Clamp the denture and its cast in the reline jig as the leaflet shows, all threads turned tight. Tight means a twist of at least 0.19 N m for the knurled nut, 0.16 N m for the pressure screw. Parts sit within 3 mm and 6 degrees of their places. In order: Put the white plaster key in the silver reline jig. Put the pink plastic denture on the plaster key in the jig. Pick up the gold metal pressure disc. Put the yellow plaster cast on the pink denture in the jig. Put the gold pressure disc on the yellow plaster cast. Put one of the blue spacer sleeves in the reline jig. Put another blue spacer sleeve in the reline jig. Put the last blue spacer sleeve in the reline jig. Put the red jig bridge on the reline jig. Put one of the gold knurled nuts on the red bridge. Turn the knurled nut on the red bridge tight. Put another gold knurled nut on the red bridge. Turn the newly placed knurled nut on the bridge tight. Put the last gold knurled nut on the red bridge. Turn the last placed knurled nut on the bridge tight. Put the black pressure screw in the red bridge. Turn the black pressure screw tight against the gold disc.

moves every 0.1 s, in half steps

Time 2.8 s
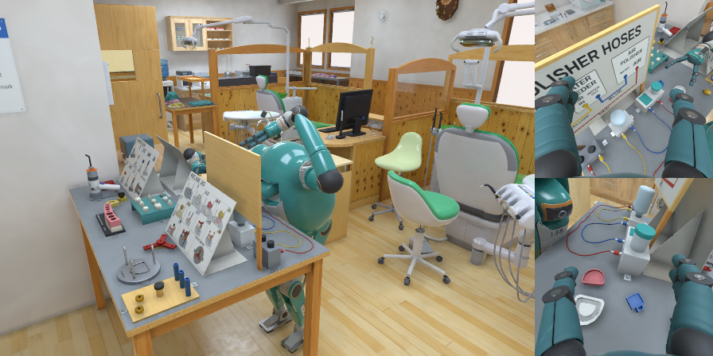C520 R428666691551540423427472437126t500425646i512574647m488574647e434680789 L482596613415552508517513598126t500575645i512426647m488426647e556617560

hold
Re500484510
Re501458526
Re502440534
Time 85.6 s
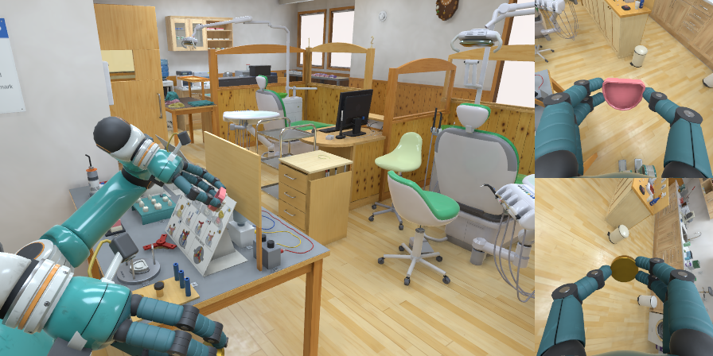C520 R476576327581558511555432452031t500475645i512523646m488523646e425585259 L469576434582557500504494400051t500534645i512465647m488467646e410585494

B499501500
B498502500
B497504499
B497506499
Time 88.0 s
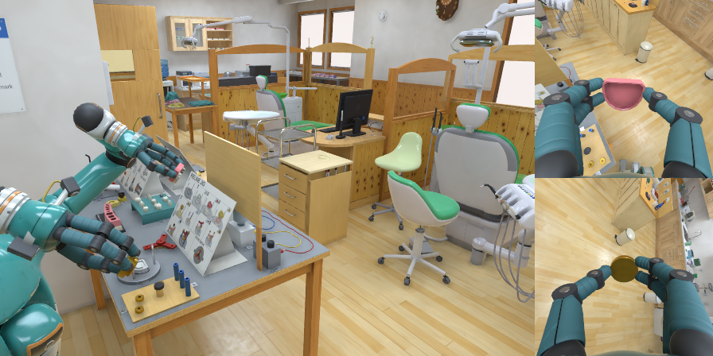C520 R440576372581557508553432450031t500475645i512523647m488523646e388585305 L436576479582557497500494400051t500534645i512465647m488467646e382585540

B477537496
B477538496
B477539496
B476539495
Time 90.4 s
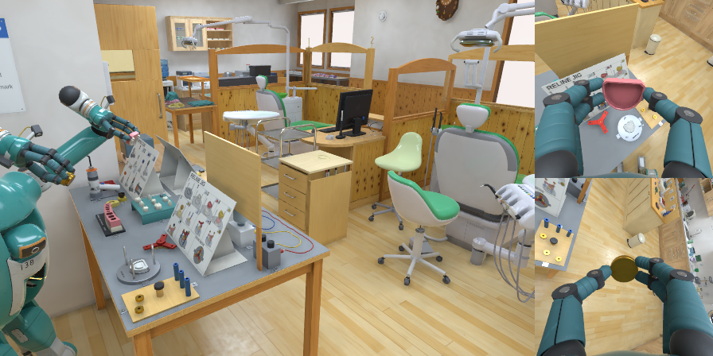C520 R374576466582557501549432446031t500475645i512523647m488523646e316585403 L379576573581557490492494400051t500534645i512465647m488467646e329585638

B480532496
B481531496
B481530497
B482529497
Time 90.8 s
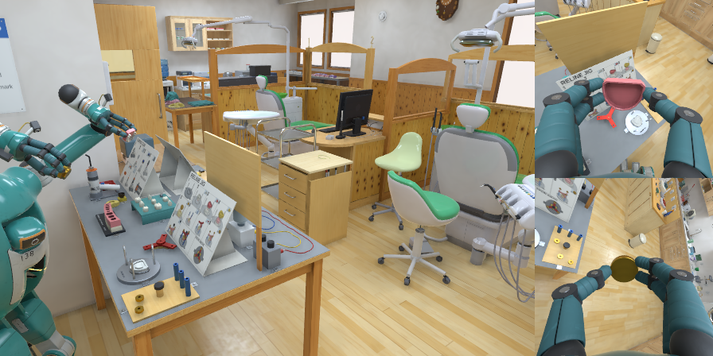C520 R366576477582557501548432445031t500475645i512523647m488523646e307585416 L373576584581557489491494401051t500534645i512465647m488467646e323585651

B483528497
B485526497
B485524497
B486523497
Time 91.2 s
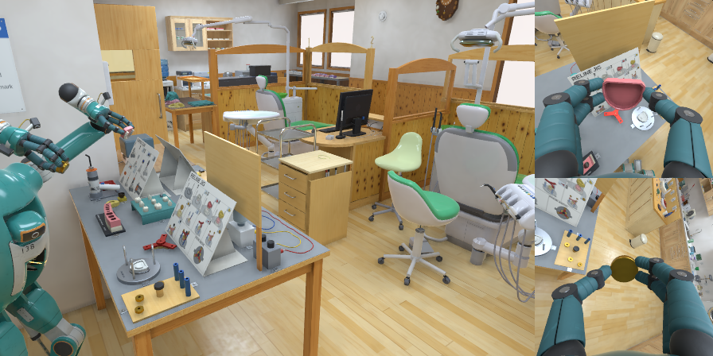C520 R359576489582558500548432445031t500475645i512523647m488523646e300585428 L367576596581558488490494401051t500534645i512465647m488467646e318585663

B487522497
B488520498
B489518498
Ri500492497m500492498 B490516498
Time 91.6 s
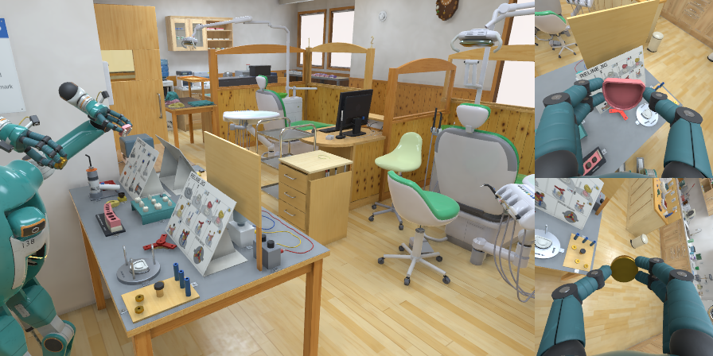C520 R354576497582557499547432444031t500475645i512523647m488523646e294585437 L362576604581557488489494401051t500534645i512465647m488467646e314585671

B491514498
B492512499
B493511499
B495509499
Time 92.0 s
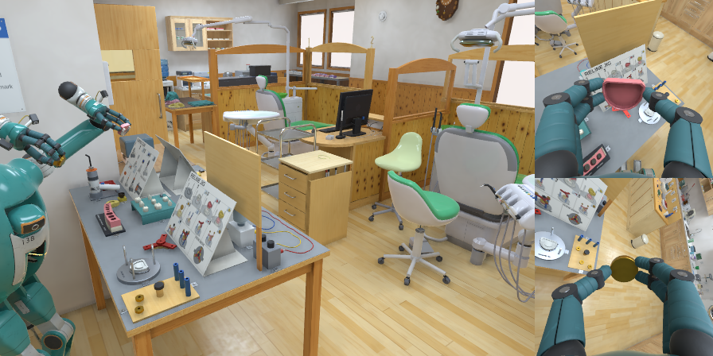C520 R351576502582557499547432444031t500475645i512523646m488523646e291585442 L360576609581557488489494401051t500534645i512465647m488467646e311585677

B496507499
B497505499
B498504500
hold
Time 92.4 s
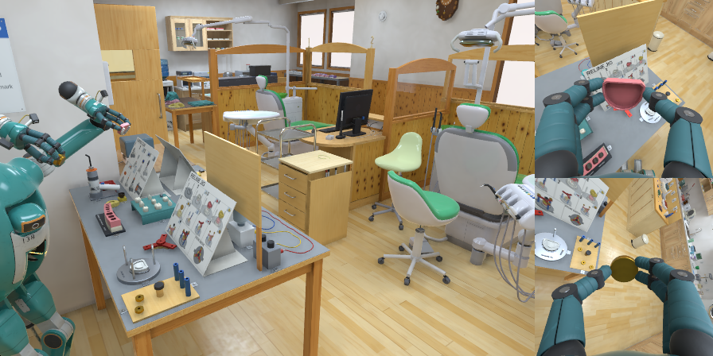C520 R350576504582557499547432444031t500475645i512523646m488523646e289585445 L359576611581557487489494401051t500534645i512465647m488467646e310585679

hold
hold
hold
hold
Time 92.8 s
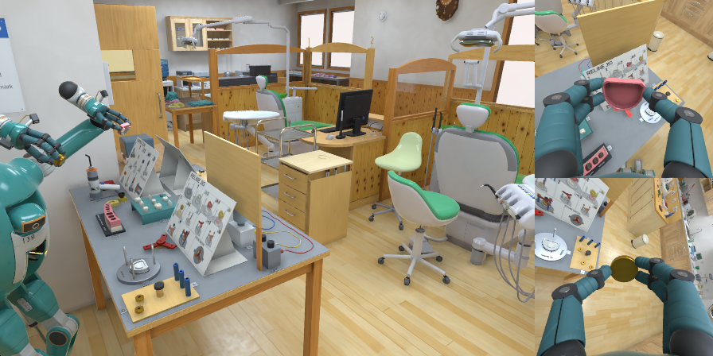C520 R350576504582558499547432444031t500475645i512523646m488523646e289585445 L359576611581557487489494401051t500534645i512465647m488467646e310585680

hold
hold
hold
L504518487497498507500
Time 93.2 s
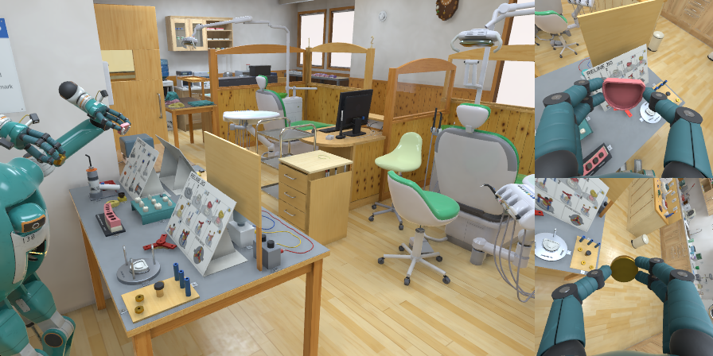C520 R350576504582557499547432444031t500475645i512523646m488523646e289585445 L359576611581558487489494401051t500534645i512465647m488467646e310585680

L509538474496496513500e514496485
L516562456493492520500e522496476
L518578446491488526500e538504463
L519584439491488528500e545508455
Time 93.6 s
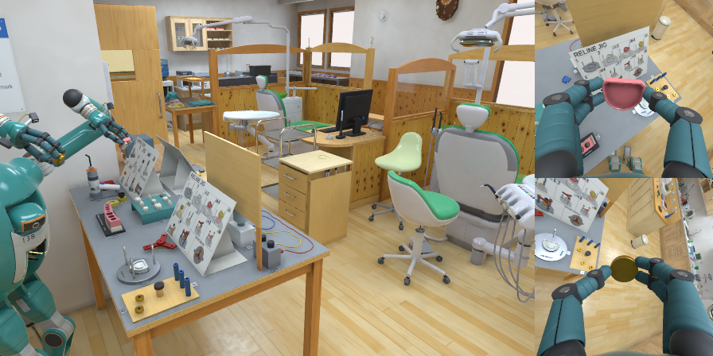C520 R350575504582557499547432444031t500475645i512523646m488523646e289584445 L362590601571570489497487401051t500534645i512465647m488467646e316585674

L521592439491488530500
L521588439493486528500
L519584439493486528500
L519588439493486528500
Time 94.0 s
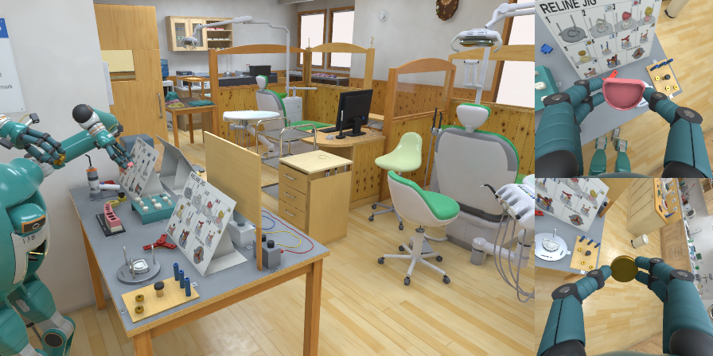C520 R350576504582557499547432444031t500475645i512523646m488523646e290585445 L366610588555583492511483402051t500534645i512465647m488467646e327589663

L520588441493484528500
L522588441495484527500
L521586439497484527500
L521586439497484527500
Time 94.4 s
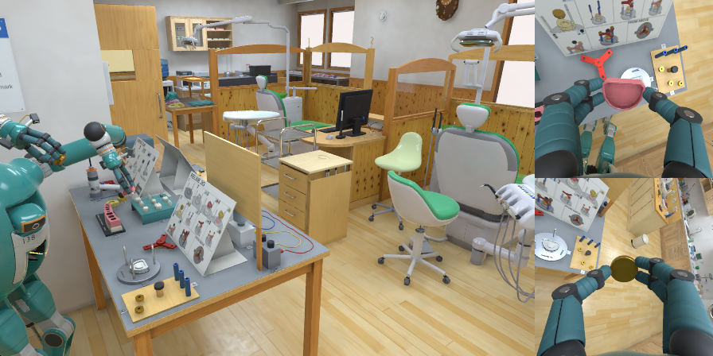C520 R350576504582558499547432444031t500475645i512523646m488523646e290585445 L371630575537593495527484405051t500534645i512465647m488467646e335597649

L521588439497484527500
L521588439499484527500
L522588441499482527500
L522588441500482524500
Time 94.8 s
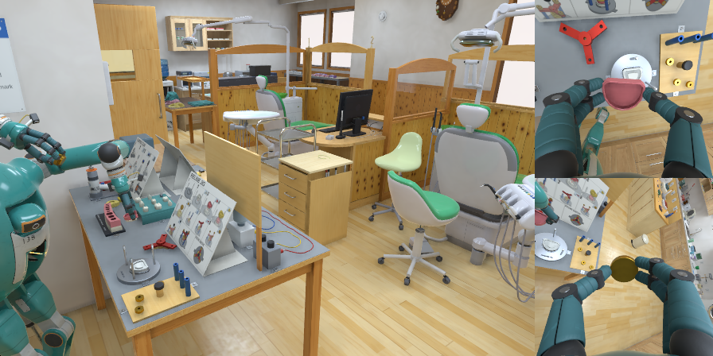C520 R350576504582558499547432444031t500475645i512523646m488523646e290585445 L375649562518598497542490410051t500534645i512465647m488467646e341607634

L522586441500482524500
L519574448502484522500
L515560459501488516500
L509542472500492510500
